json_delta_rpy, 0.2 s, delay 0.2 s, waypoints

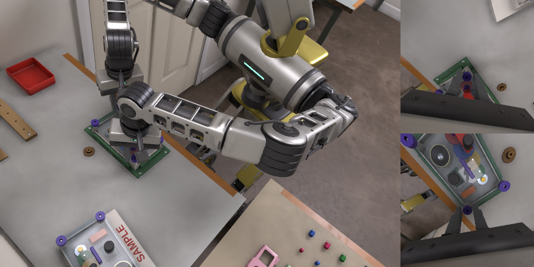R 400 -197 55, 0 0 -100, 97 -25 0, 26. L 465 -31 56, 0 0 -100, 77 -64 0, 26. Base. Camera 719 316 737, -51 -36 -78, -74 65 18

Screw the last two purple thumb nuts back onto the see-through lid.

{"right": {"position": {"x": -0.1, "y": -0.5, "z": 0.1}, "rotation": {"roll": -0.1, "pitch": -0.1, "yaw": 37.1}, "grip": 0.02}, "left": {"position": {"x": -0.5, "y": 0.0, "z": -0.4}, "rotation": {"roll": -0.1, "pitch": 0.0, "yaw": 36.9}, "grip": 0.01}, "base": {"forward": -0.1, "left": -0.1, "turn_left": 0.0}}
